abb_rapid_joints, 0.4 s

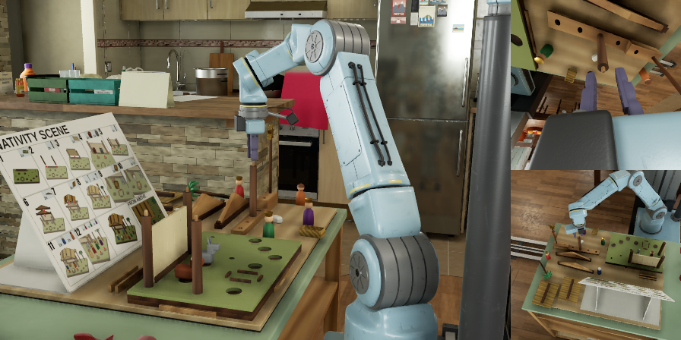R joints 57 30 13 78 -33 87 -99, 421 -418 180, -1 -1 -100, 50 -87 0, 26. Torso joints 482. Base. Camera 4 922 446, 29 -93 -21, -96 -30 0
MoveAbsJ [57.1,29.6,13.0,77.8,-32.8,87.4,-99.1], vmax, fine, tool0;
g_MoveTo 25.8;
Set_torso [482.1];
Set_base [0.0,0.0,0.0];

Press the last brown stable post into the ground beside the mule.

MoveAbsJ [57.5,30.4,13.2,81.2,-30.6,81.7,-96.7], vmax, fine, tool0;
Set_base [0.0,0.1,0.0];
